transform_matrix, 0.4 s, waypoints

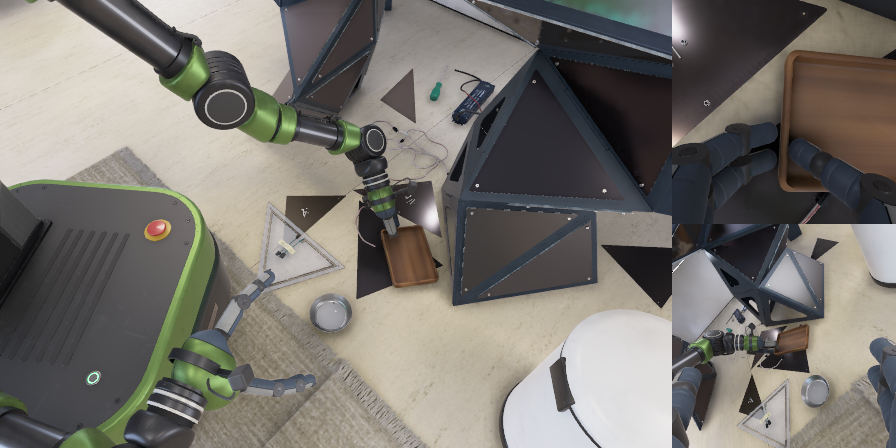R 431 -66 345, 60 67 -43, 40 -72 -57, 126, tips 0 -75 146, 12 74 147, -12 74 147. L 589 355 20, 30 -2 -95, 22 -97 9, 8, tips 0 12 142, 12 -13 144, -12 -12 144. Camera 542 -290 906, -9 59 -81, 99 11 -2
right matrix: 0.696 0.397 0.599 0.431 -0.169 -0.720 0.673 -0.066 0.698 -0.570 -0.434 0.345; gripper: 0.126; thumb: 0.000 -0.075 0.146; index: 0.012 0.074 0.147; middle: -0.012 0.074 0.147
left matrix: 0.929 0.222 0.296 0.589 0.238 -0.971 -0.020 0.355 0.283 0.090 -0.955 0.020; gripper: 0.008; thumb: 0.000 0.012 0.142; index: 0.012 -0.013 0.144; middle: -0.012 -0.012 0.144

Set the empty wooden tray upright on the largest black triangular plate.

right matrix: 0.696 0.397 0.599 0.431 -0.169 -0.719 0.674 -0.066 0.698 -0.570 -0.433 0.345
left matrix: 0.929 0.222 0.296 0.589 0.239 -0.971 -0.021 0.356 0.283 0.090 -0.955 0.029; gripper: 0.043; thumb: 0.000 0.032 0.145; index: 0.012 -0.026 0.146; middle: -0.012 -0.033 0.147
